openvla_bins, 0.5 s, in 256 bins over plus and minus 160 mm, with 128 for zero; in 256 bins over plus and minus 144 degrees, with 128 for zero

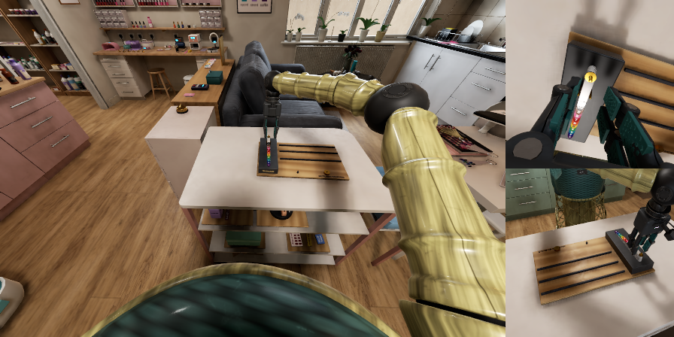R 89 -178 850, -1 87 50, 100 4 -5, 34. Camera 578, 0 -71 -70

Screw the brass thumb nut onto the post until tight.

194 168 92 132 128 128 78
